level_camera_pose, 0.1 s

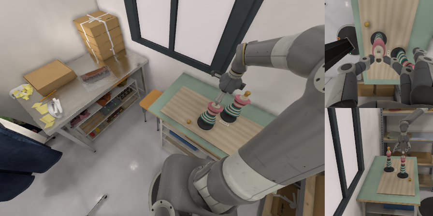R 330 561 443, 0 100 0, 64 0 77, 20, tips 0 -23 175, 30 99 175, 0 20 177, -30 95 176. Base. Camera 869, 0 83 56, 100 0 0
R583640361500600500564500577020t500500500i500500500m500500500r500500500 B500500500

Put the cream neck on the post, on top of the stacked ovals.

R583642361500600500564500577006t500506498m500491497
